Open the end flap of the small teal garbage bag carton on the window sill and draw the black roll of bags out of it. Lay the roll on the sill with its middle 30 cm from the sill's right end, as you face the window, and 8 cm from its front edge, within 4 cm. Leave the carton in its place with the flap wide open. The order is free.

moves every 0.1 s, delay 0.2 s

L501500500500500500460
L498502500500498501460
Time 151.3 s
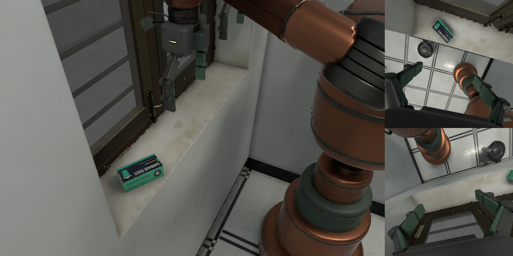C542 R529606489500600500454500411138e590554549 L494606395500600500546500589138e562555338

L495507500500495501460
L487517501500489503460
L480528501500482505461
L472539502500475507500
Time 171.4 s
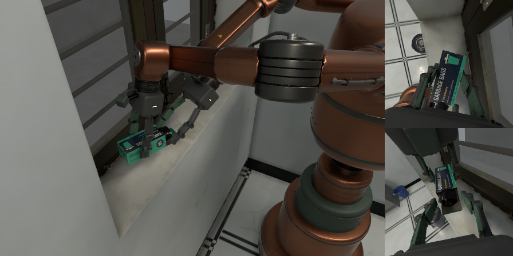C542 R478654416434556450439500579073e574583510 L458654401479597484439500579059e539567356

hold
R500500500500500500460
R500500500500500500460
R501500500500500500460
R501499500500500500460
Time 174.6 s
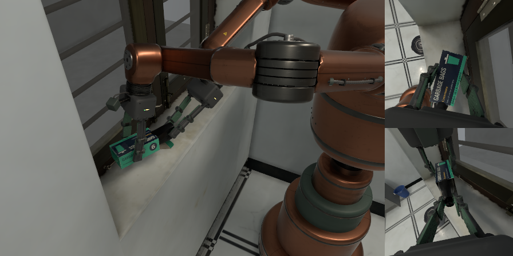C542 R482654419434556449439500579026e576574509 L453654396480597484439500579059e537569357

R509500507e503491504 L491500492
Re500499506
hold
hold
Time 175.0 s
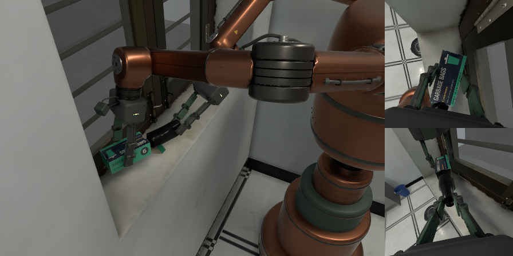C542 R486654422434556449439500579026e578566507 L448654393480597484439500579059e536569358

R501499500
hold
hold
hold
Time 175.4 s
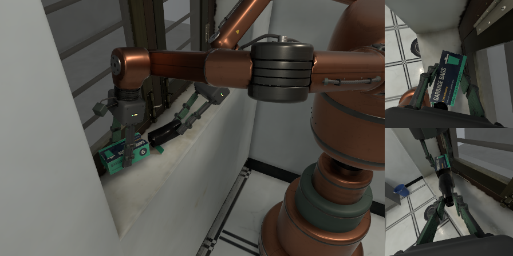C542 R487654423434556450439500579026e578566508 L447654392480597484439500579059e536570358

hold
hold
hold
hold
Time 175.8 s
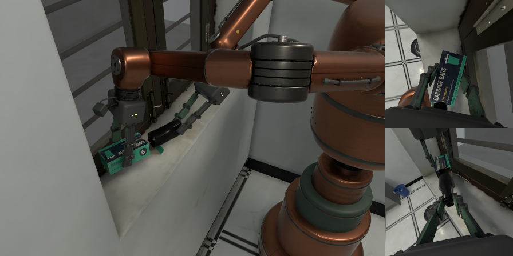C542 R487654423434556450439500579026e578566508 L447654392480597484439500579059e536570358

hold
hold
hold
hold
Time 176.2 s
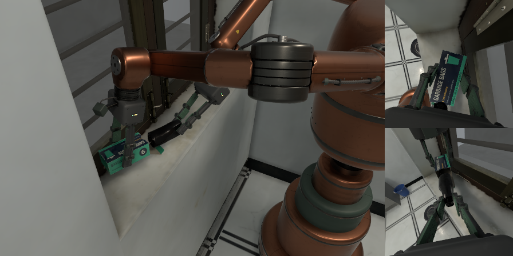C542 R487654423434556450439500579026e578566508 L447654392479597484439500579059e536570358

hold
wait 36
R503500506500501500500 L502501501
R507502514500502500500 L505504501500501500500
R513504528500505500500e497513546 L510510502500503500500
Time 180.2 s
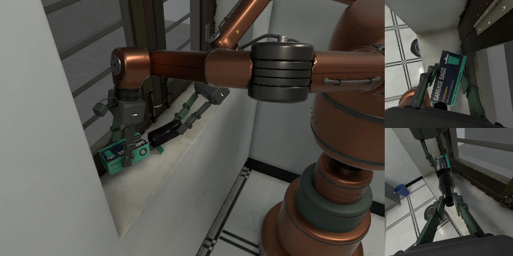C542 R487654423434556450439500579026e578566508 L447654392480597484439500579059e536570358

R519506541500507500500 L514515503500504499500
R523505553500509500500 L518519503500505499500
R527506560500510500500e508514568 L519522503501505499500
R529507564500510500500e512514566 L518524503501505500500
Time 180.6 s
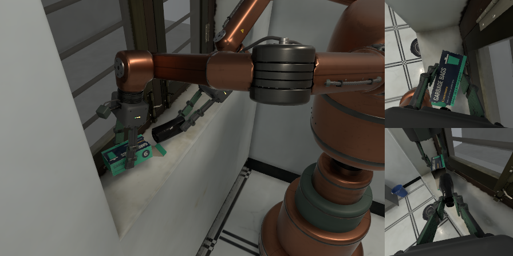C542 R490655430433557452442500582026e577569520 L449657392479597484441500581059e537570357

R530509566500511500500e516511562 L514523503501504500500
R530509566500511499500e519511559 L510521502500503500500
R530509567500511499500e522507555 L506519501
R531510567500511499500e525508554 L503518500
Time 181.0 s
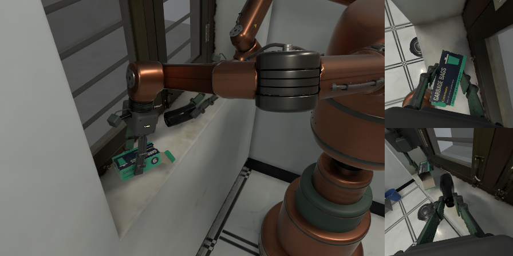C542 R499658450428556460452500588026e580574543 L455664393479597486445500584059e538572354

R531510567500511499500e527505550 L501517500
R532510566500511499500e529507548 L501516500e496503504
R530510566501511499500e531507546 L500514500
R528511562501510500500e531507542 L500510500
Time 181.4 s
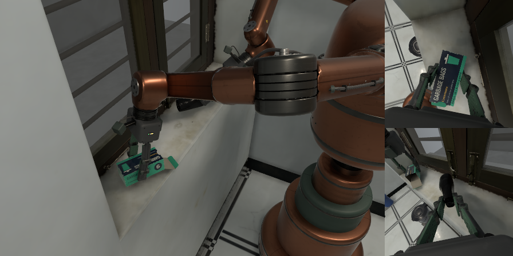C542 R508660472423556469463501593026e588577561 L456671393479597486446501584059e538573354

R526513556501509499500e528507535 L500507500
R521515544500507500500e523510528
R516517532500505499500
R510519521 L501500500
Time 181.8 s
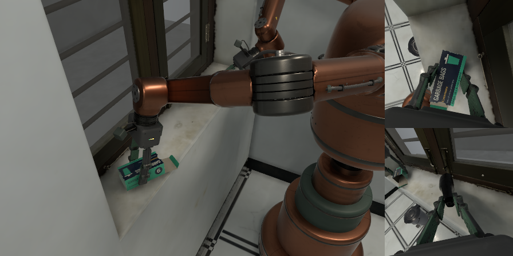C542 R518664492421557478473500596026e598579576 L456675393479597486446501584059e537574355

R506519514
R505519509
R504517507e502512504
R503513506
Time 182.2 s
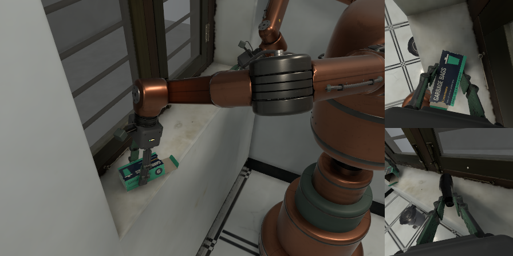C542 R522669501420557481478501597026e603583582 L456675393479597486446500584059e537574355

R502509504
hold
R501502501
hold
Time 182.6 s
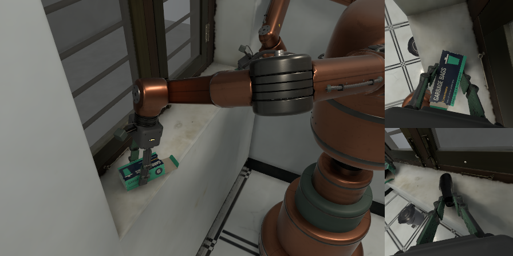C542 R523674503420557481477500597026e604587583 L456675393479597486446500584059e537574355

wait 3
L500500500
R500500500500500500540
R500501500500500500540 L500501500
R500501500500500500540 L501501500500500500525
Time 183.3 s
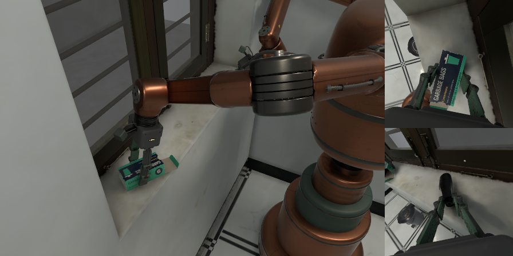C542 R523675503420557481478500597026e604588583 L456675393479597486446500584059e537574355

R501501500500500500540 L501501500
hold
hold
L500500500
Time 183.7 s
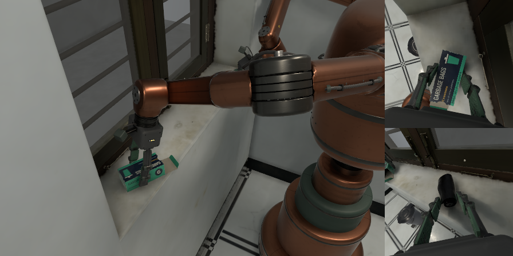C542 R523675503420557481478500597054e604588583 L456676393479597486446500584067e537574355

R500500501
hold
hold
hold
hold
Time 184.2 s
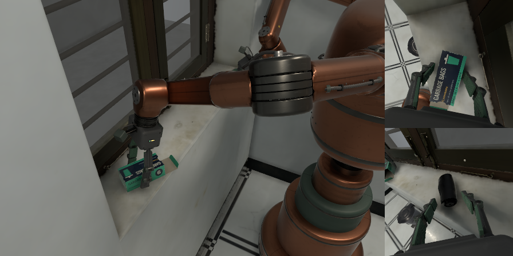C542 R523675504420557481478500597076e604588583 L456676393479597486446500584084e537575355

R501499500
R502495500 L501498501
R504490500 L502495501
R507480501 L503487502
R510471502e508476503 L505479503
R512461500e510467501 L507470504
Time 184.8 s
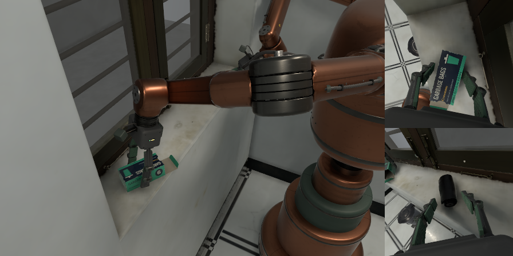C542 R523674504420557481478500597076e604587583 L456675394479597486446500584084e537574355

R513455497e512461501 L510463505
R513448490e511457497 L515459502
R512444484e508454491 L520457500
R510444480e506453487 L529458494
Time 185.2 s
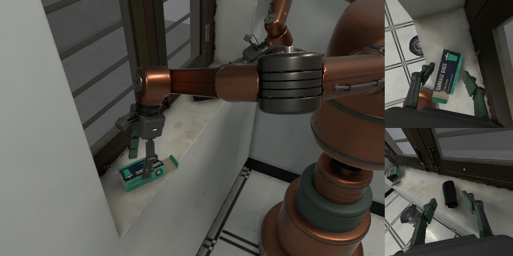C542 R527662504420557481478500597076e607578584 L459666395479597486446500584084e539572353

R509448479e505457485 L536461490
R507459482 L539466487
R505470487 L538470487
R503484493 L530477490
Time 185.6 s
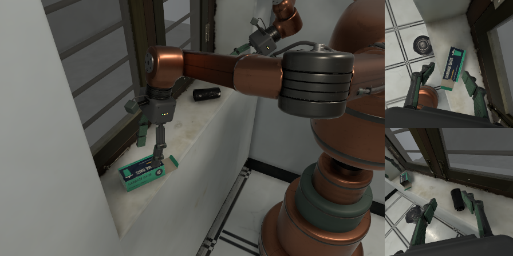C542 R530644497420557481478500597076e610563581 L468652393478597486446500584084e546567346

L521484493
R500498500 L512492497
hold
L502499500
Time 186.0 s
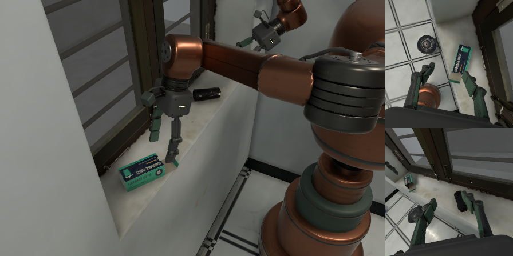C542 R532638495420557482478500597076e611558579 L477645390478597486446500584084e555567338

hold
hold
hold
hold
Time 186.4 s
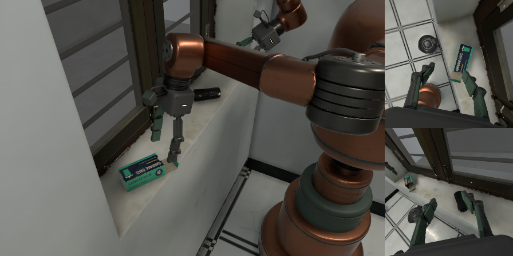C542 R531638495420557481478500597076e611558579 L478644390479597486446500584084e556567337

hold
hold
hold
hold
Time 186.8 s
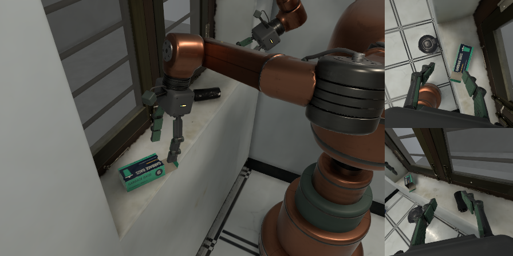C542 R531638495420557481478500597076e611558579 L478644390479597486446500584084e556567337

done
